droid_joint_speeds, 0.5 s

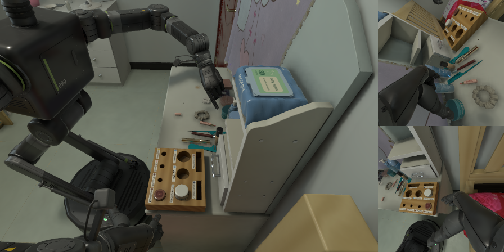R joints 103 77 -105 88 -52 66 -158, 446 -351 164, -41 67 -62, 87 7 -49, 96, tips 15 -12 123, 21 106 124, 4 106 125, -13 107 122, -28 104 102. L joints 89 49 -89 96 85 -44 -32, 576 168 130, 36 10 -93, -31 95 -1, 66, tips 15 10 123, 15 -99 126, 6 -43 74, -10 -40 66, -21 -39 60. Torso joints 233. Base. Camera 608 -510 639, -14 69 -71, 98 20 0

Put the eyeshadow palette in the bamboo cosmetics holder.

[0.00, 0.00, 0.00, 0.00, 0.00, 0.00, 0.00, 0.00, 0.000, 0.000, 0.000, 0.000, 0.000, 0.000, 0.000, 0.000, 0.000, 0.000, 0.000, 0.000, 0.000, 0.000, 0.000, -0.19, 0.31, 0.10, -0.30, 0.51, 0.12, -1.01, 0.31, 0.000, 0.000, 0.000, 0.000, 0.000, 0.000, 0.000, 0.000, 0.000, 0.000, 0.000, 0.000, 0.000, 0.000, 0.000, 0.001, 0.000, 0.000, 0.000]
